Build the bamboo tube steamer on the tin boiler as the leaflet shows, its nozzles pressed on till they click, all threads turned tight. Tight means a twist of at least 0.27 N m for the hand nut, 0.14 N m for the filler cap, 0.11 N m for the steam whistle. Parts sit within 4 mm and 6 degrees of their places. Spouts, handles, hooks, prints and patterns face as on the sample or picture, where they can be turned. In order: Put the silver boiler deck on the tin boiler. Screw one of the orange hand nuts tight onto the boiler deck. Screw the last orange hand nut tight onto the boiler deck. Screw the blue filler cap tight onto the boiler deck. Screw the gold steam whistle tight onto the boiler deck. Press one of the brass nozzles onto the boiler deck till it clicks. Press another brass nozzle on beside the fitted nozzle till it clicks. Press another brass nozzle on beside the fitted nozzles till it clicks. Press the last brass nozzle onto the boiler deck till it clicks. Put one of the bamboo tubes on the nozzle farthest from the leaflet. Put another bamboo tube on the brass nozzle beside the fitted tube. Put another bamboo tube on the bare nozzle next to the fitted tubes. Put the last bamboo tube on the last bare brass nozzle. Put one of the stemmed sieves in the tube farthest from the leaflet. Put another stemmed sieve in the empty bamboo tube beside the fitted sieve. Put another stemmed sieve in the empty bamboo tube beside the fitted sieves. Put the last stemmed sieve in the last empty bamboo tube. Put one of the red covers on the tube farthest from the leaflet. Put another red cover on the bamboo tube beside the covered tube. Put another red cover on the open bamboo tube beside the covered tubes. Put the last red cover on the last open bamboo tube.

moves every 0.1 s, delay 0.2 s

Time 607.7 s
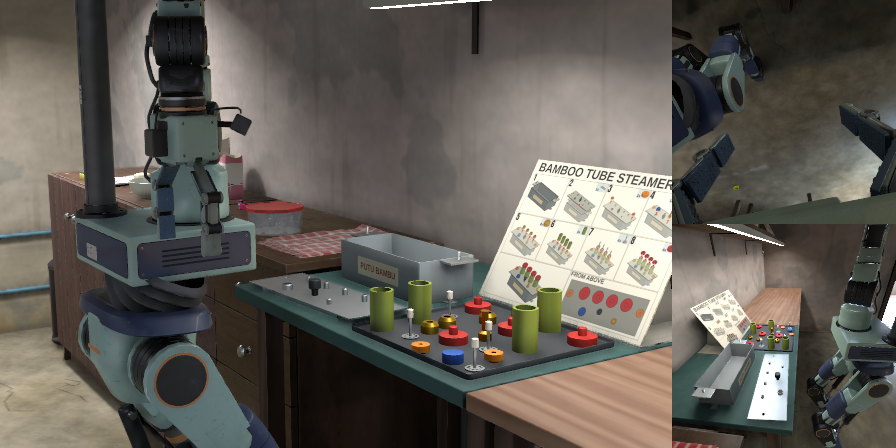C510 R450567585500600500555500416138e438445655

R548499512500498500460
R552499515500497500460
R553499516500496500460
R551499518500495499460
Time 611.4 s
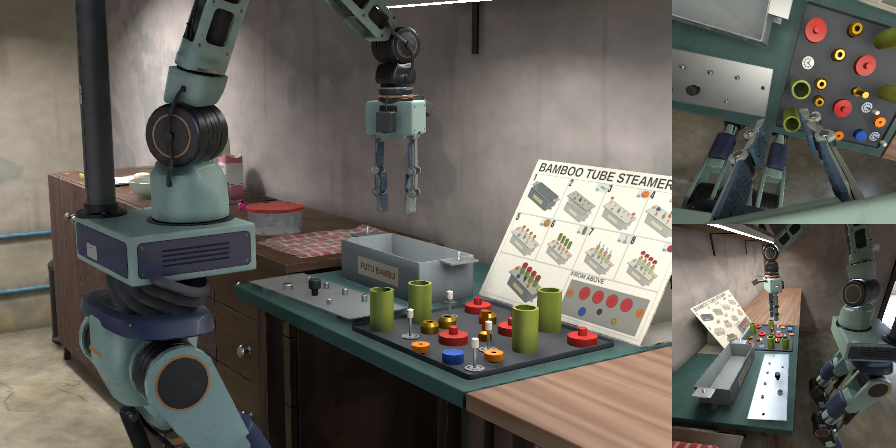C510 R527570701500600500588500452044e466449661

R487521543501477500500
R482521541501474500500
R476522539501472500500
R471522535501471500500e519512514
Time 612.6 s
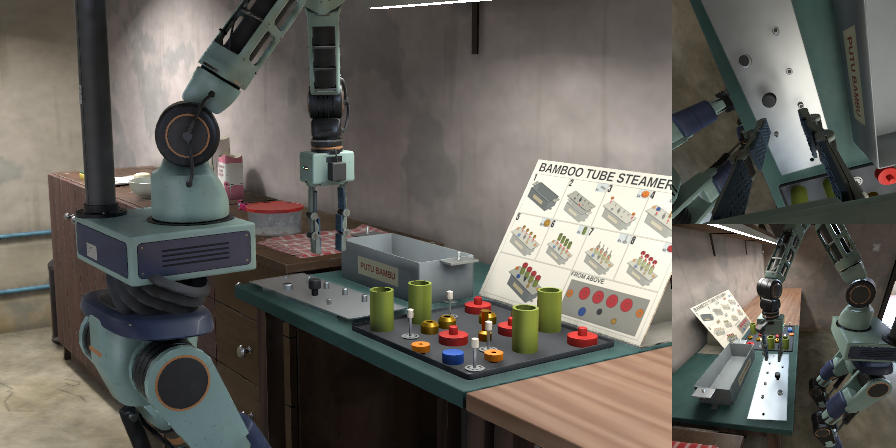C510 R492598741500600500585500552044e489462681

R497509500e503504505
hold
hold
hold
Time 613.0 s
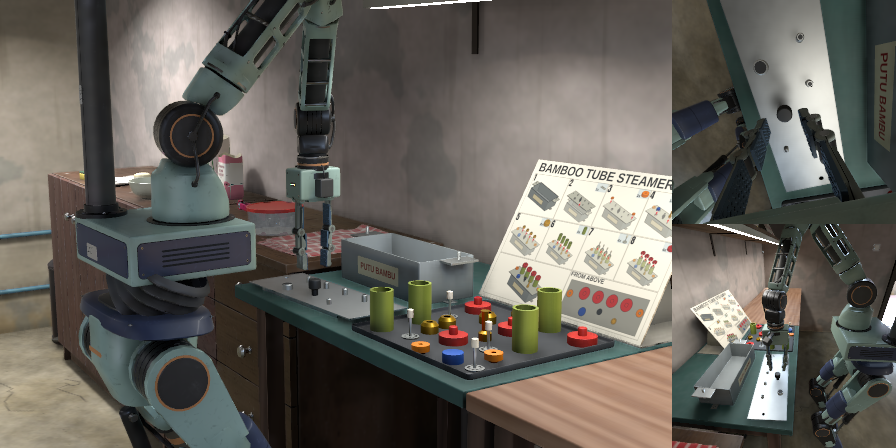C510 R486605742499600500582501557044e490465687

R500507500
R501515501
R500520501
R500520500
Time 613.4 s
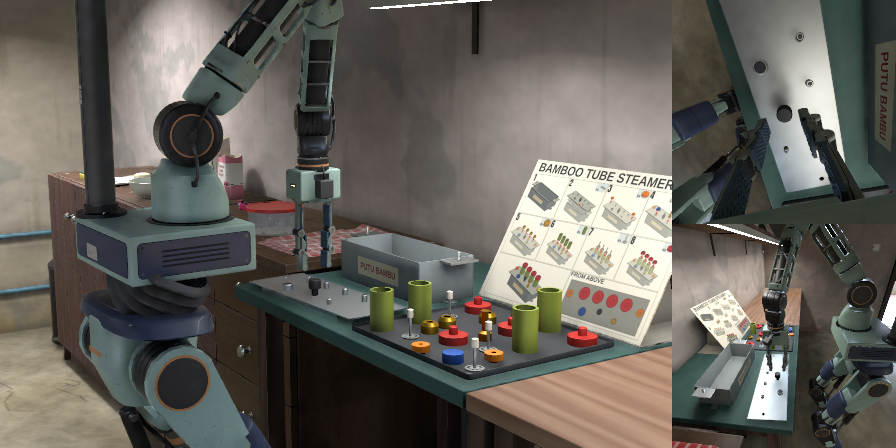C510 R487606742499600500582501557044e491466688

R500517500
R500512500
R500505500
R500501500
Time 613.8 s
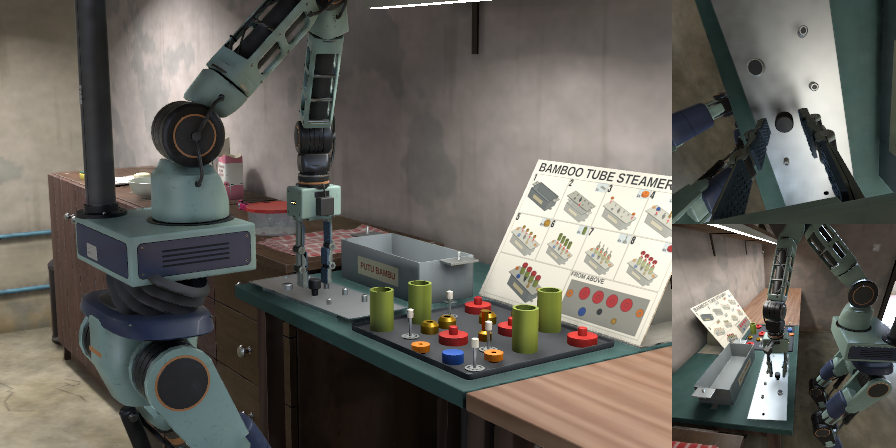C510 R487615742499600500582501557044e494470694

hold
R500500500500500500467
hold
hold
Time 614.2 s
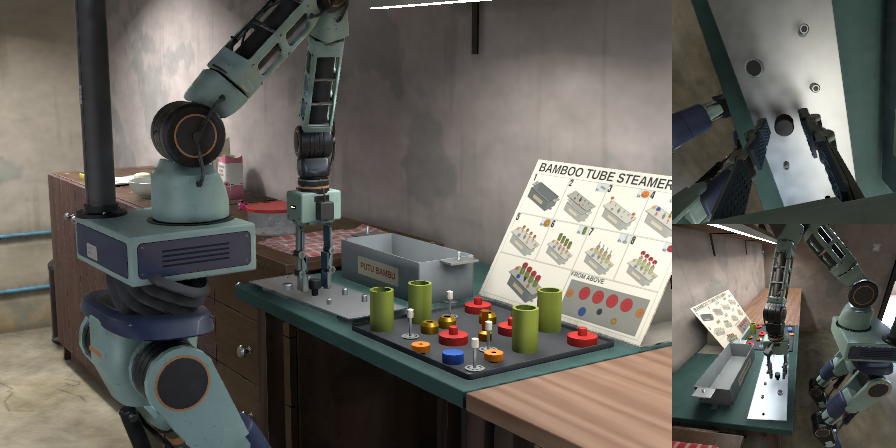C510 R487616742499600500582501557043e494471695

hold
hold
hold
hold
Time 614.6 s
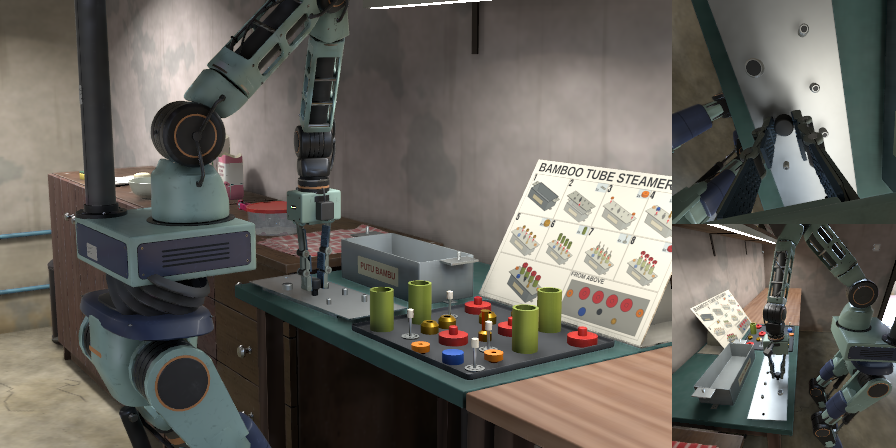C510 R487616742499600500582501557025e494471695

hold
R500488500
R501476500
R503466501
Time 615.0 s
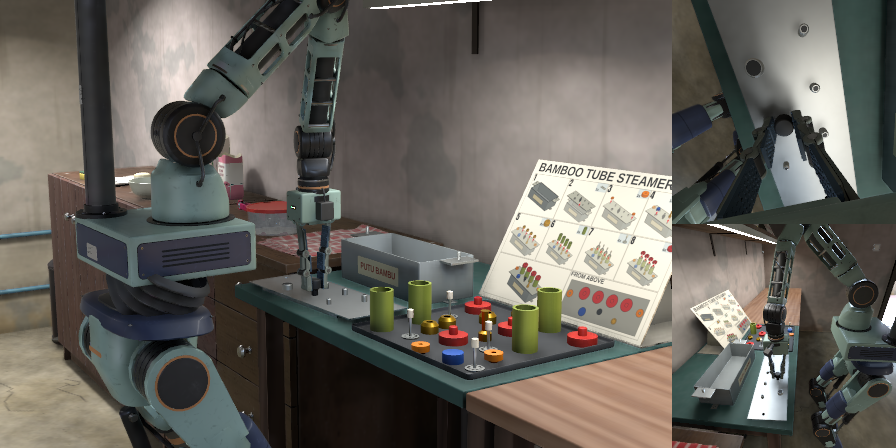C510 R486616742499600500582501557024e494471695

R505460503
R510459506
R515463508500501499500
R520468511500502500500e499496486
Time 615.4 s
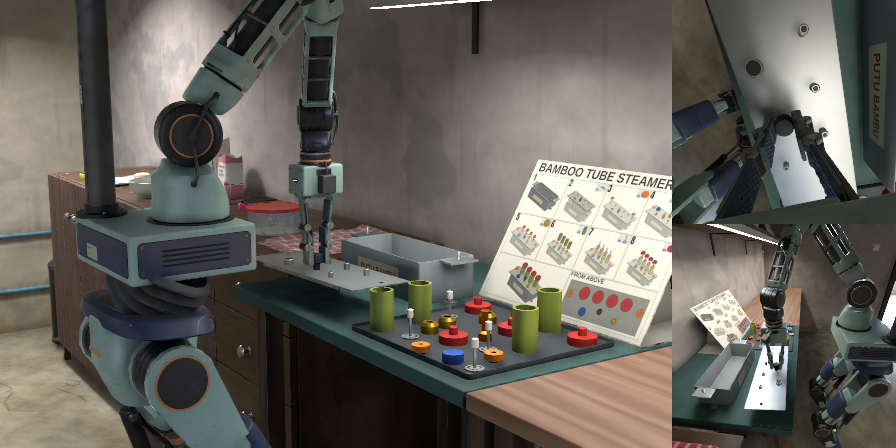C510 R488600743499600500582501557024e490464686

R525472515501502500500
R530479517
R532485519501501499500
R534491519500502499500
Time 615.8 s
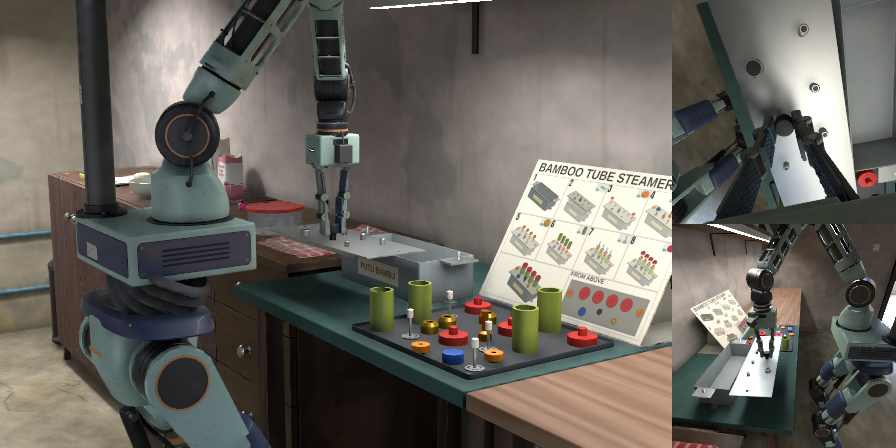C510 R498587749498600500583501555024e489462680

R535495519
R535499519501501499500
R535501520501501499500
R533503519501501499500
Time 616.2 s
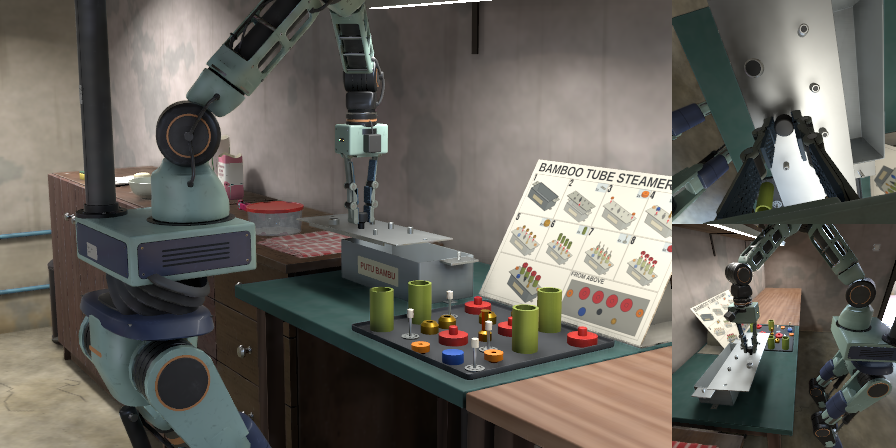C510 R513584757498600500584502554024e495467683

R531505518501501499500e516521511
R524506513
R515506508
R506502504
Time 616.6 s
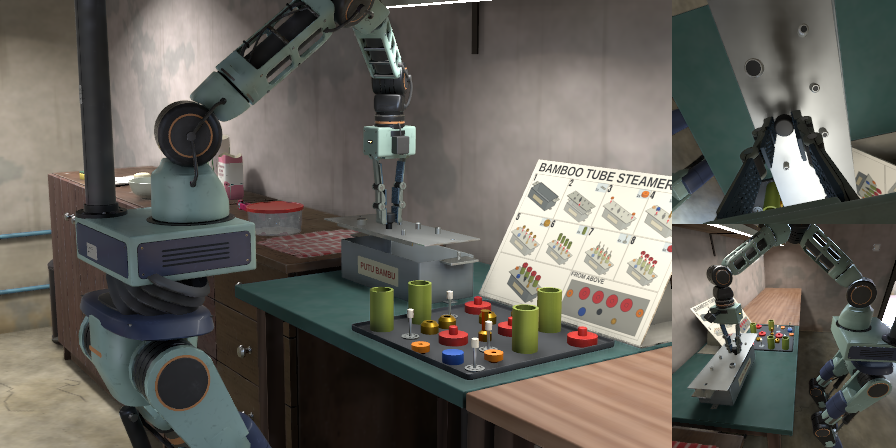C510 R527587765498600500585502552024e503477689

hold
hold
hold
R500499500
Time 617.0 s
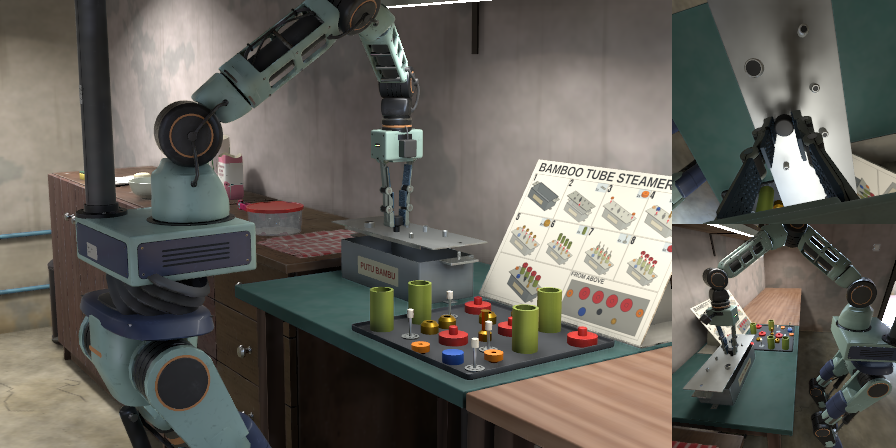C510 R530588767499600500585501552024e505480690

R500500500501501499500
R499502500
R499503500
R500504500
R500504500
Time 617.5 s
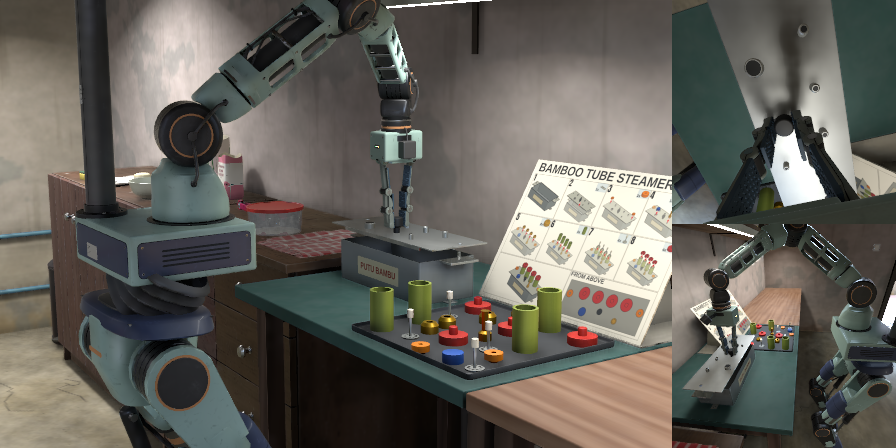C510 R530589767500600501586500551024e504480690

R500504500
R499504500
R500504500
R500504500
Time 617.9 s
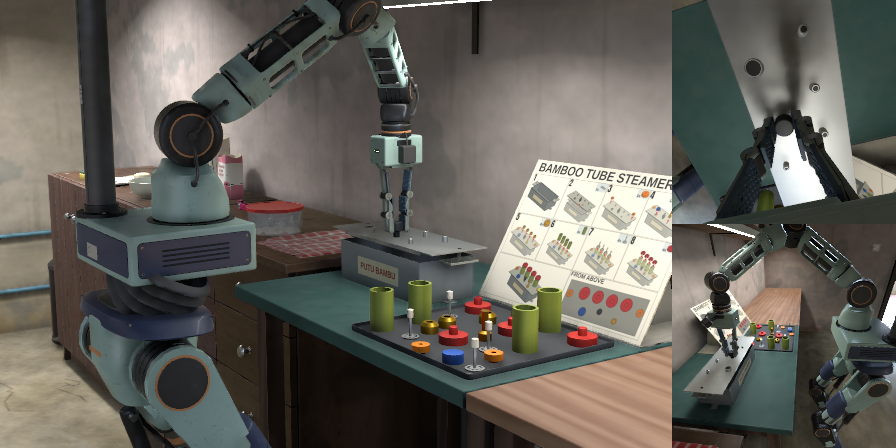C510 R530592767500600501586500551024e505481691

R500504500
R500503500
R500503500
R500504500
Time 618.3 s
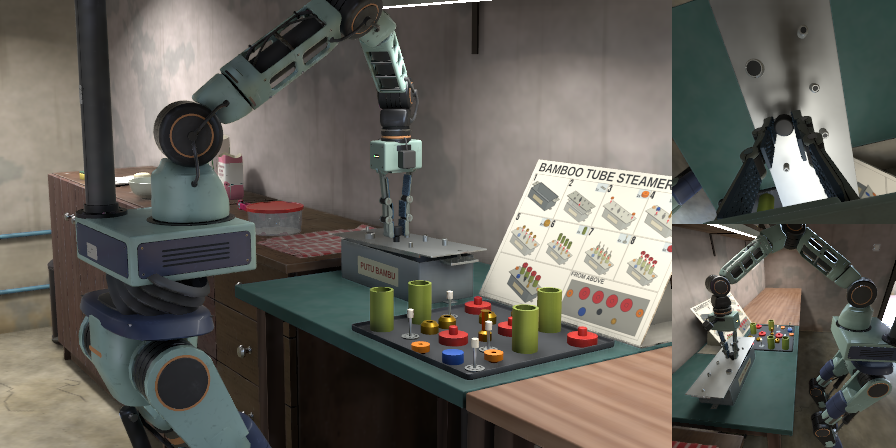C510 R529594767500600501586500551024e506482692

R500504500
R500502500
hold
hold
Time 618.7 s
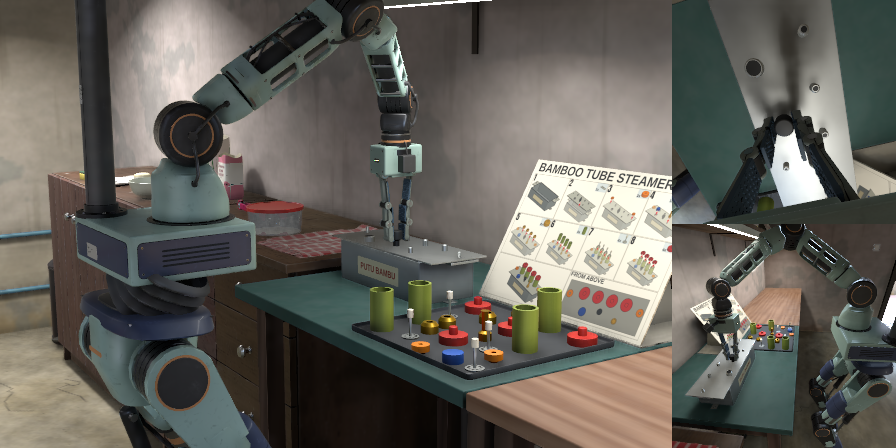C510 R529596767500600501586500551024e506483692

R500501500500500500516
hold
hold
hold
hold
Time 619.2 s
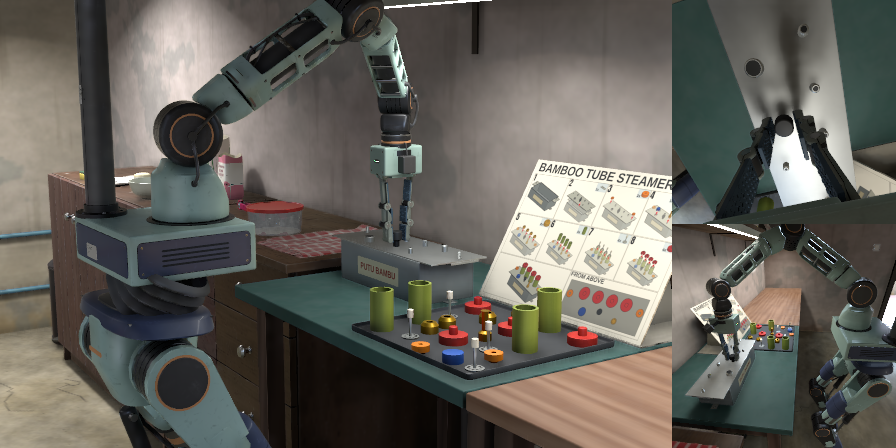C510 R529597767499600501586500551034e506483692

hold
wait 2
R500488500
R501476499
R502469493
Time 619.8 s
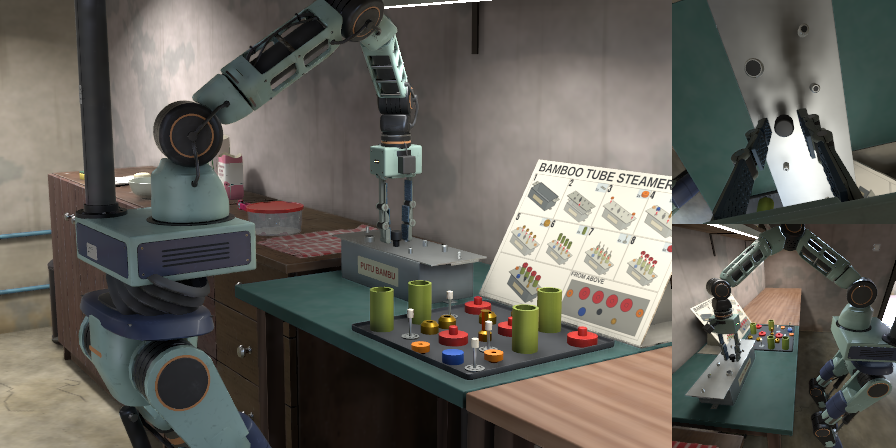C510 R529596767499600501586500551040e506483692

R503470485500498500500
R507479472500497500500
R509490461500496500500e497488468
R512499453500493500500
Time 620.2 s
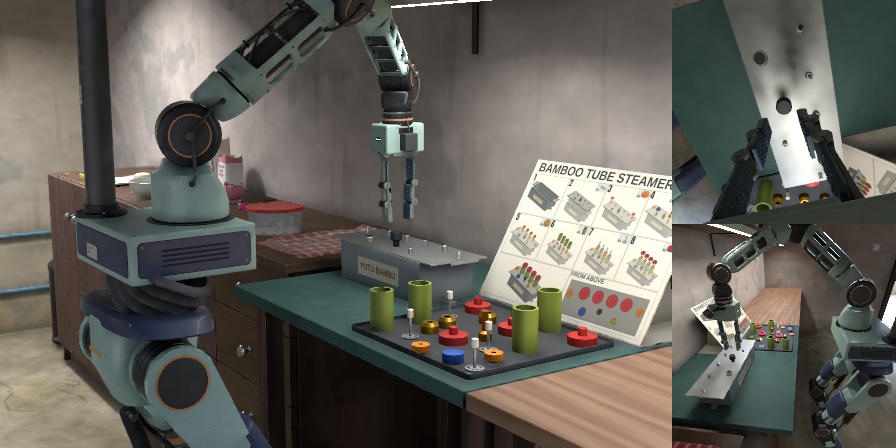C510 R531583762500600502585499553040e503477687

R512506450500491500500
R512509451499490501500
R512509451499489501500
R512509450499488500500
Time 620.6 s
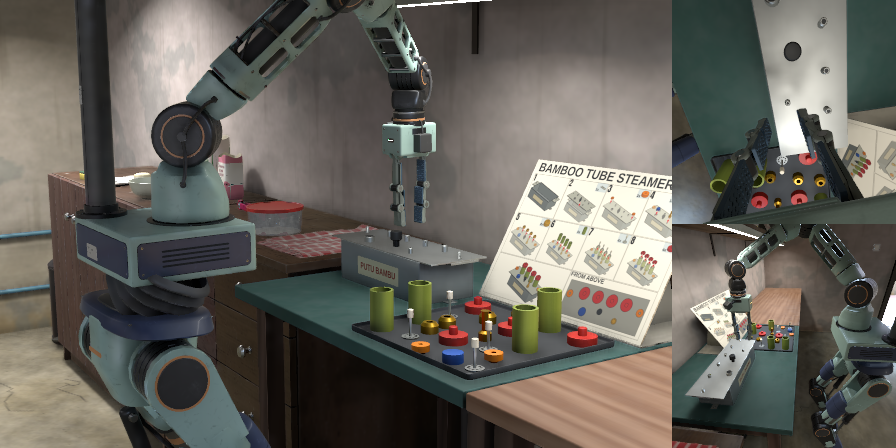C510 R536584741500600502578498562040e501471672

R512508449500487500500e498500465
R512508451500487500500e498503465
R513509449499488500500e497504466
R512509449499488500500
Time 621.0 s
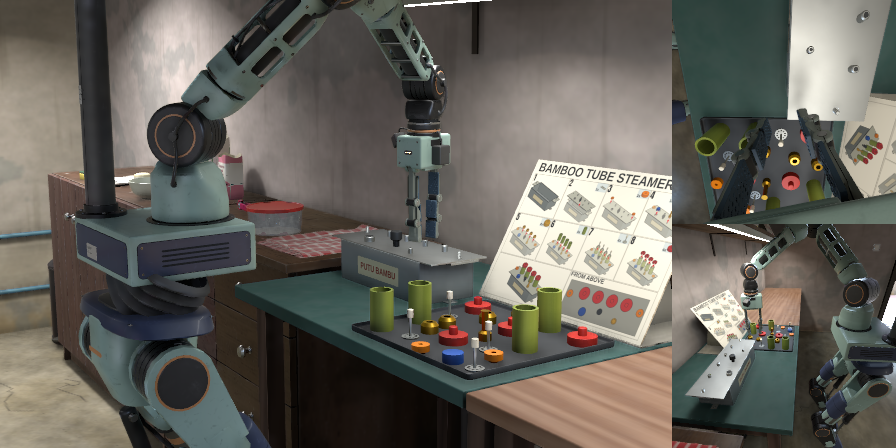C510 R542587720500600502565499576040e500471657

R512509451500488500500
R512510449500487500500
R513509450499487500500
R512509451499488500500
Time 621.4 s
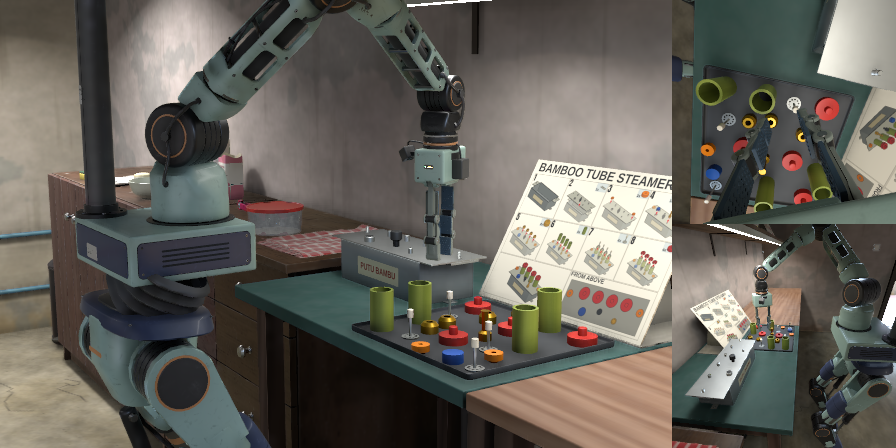C510 R547592697500600502550498587040e498473642

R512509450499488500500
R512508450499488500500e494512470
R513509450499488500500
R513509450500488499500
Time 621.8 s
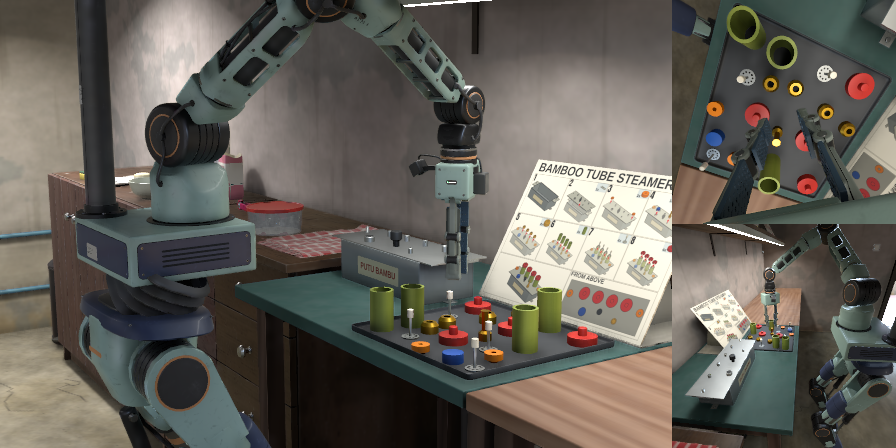C510 R553596675499600501532499595040e496476629

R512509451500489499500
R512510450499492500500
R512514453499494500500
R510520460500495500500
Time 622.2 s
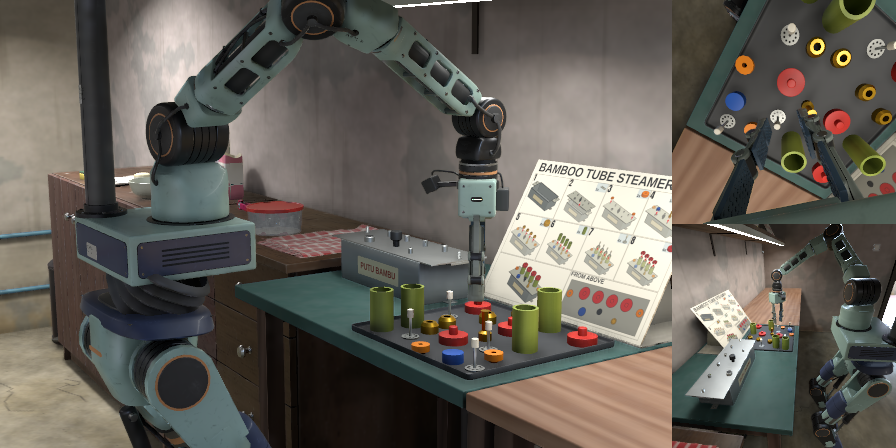C510 R559600652500600502515498599040e492483616

R507524470500497499500e502522485
R505523482499499499500
R502518493
R501510499
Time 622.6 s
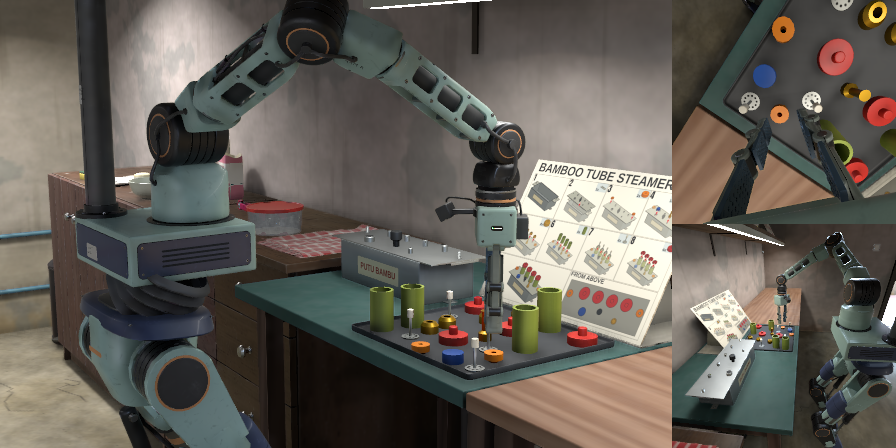C510 R563609636499600502509498600040e492492608

hold
hold
hold
R499509500
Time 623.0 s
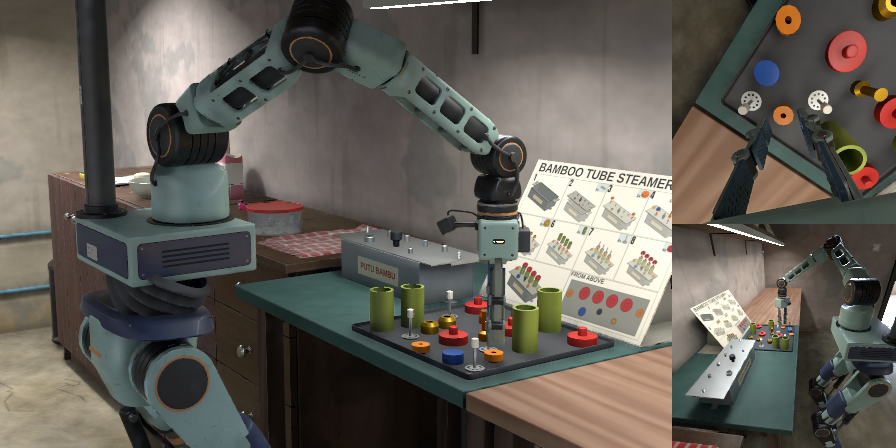C510 R563613635500600501509499600040e494495608

R498517500
R499518500
R500514500
R500508500
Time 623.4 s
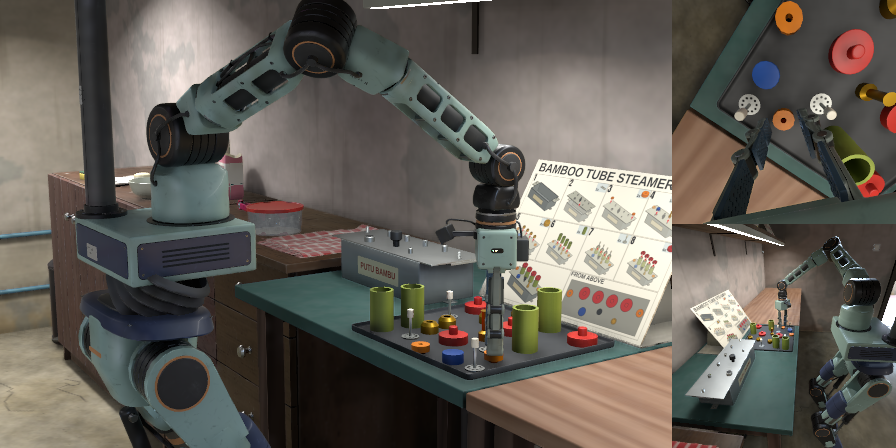C510 R563618635500600501509499600040e495496608

hold
hold
R500500500500500500484
hold
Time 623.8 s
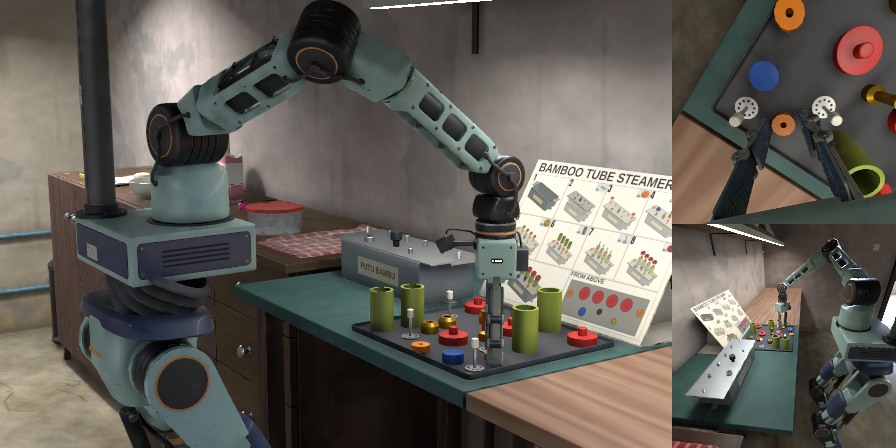C510 R563620635500600501509499600040e496498608

hold
hold
hold
hold
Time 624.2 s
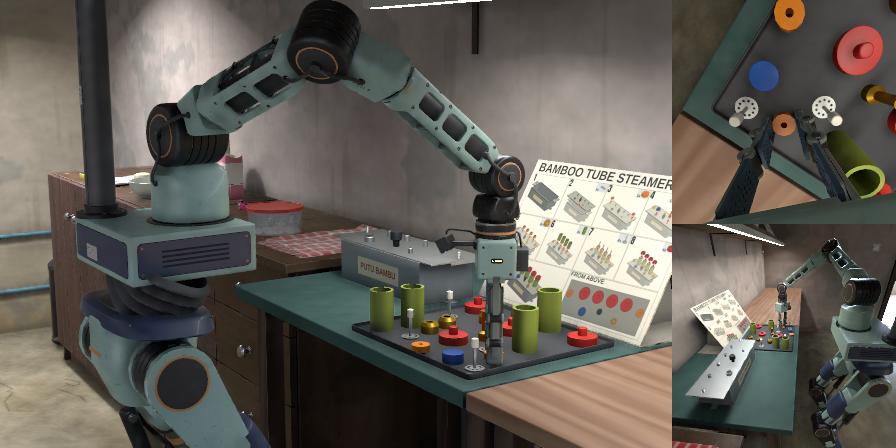C510 R563621635500600501509499600030e496498608

R500499500500500500494
hold
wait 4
R500488500
R499474502500499500500
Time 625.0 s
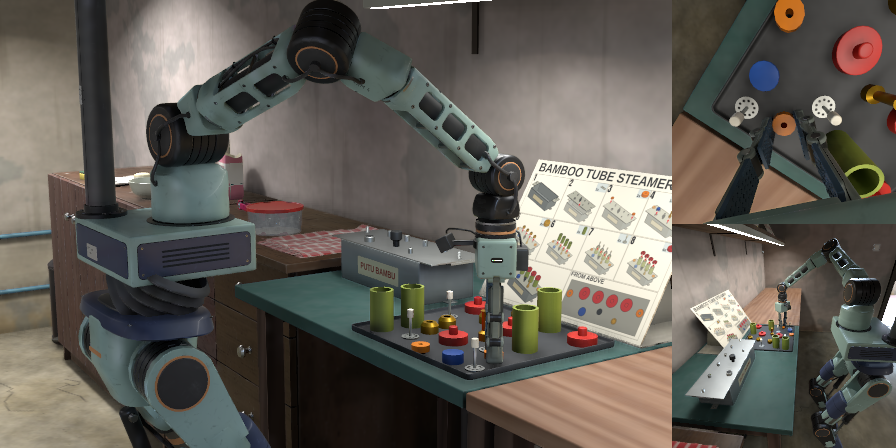C510 R563620635500600501509499600029e496498608

R496463511500498500500e489479504
R495458520500497500500e489476507
R491461532500496501500e492475513
R488470540500494501500e497479516
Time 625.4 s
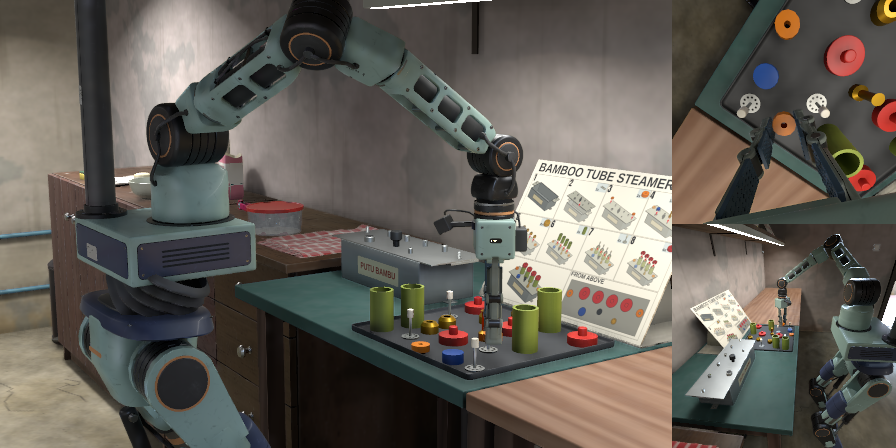C510 R562610637500600501508499600029e493492608

R487477547500492501500e501483517
R487483549500490501500
R486490550500489500500
R485493551501488500500
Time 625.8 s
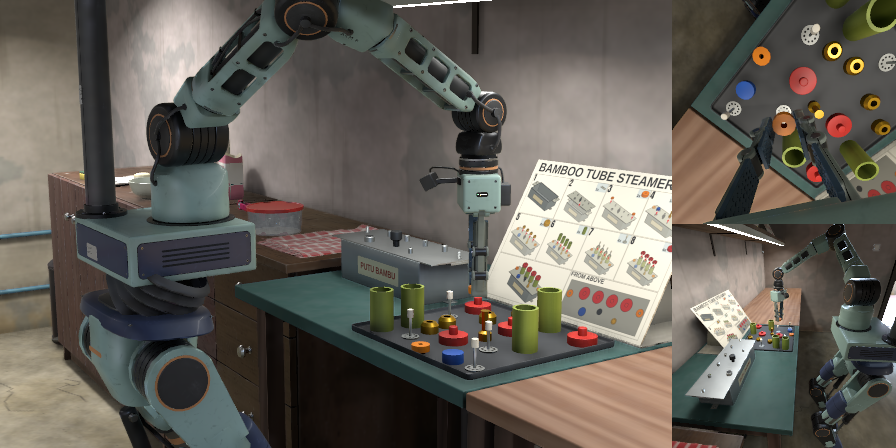C510 R557596654500600500499500600029e490482615

R486494552501487500500
R486495552501486501500e513500519
R486496551500486501500e515502520
R485496552500486500500e515501522
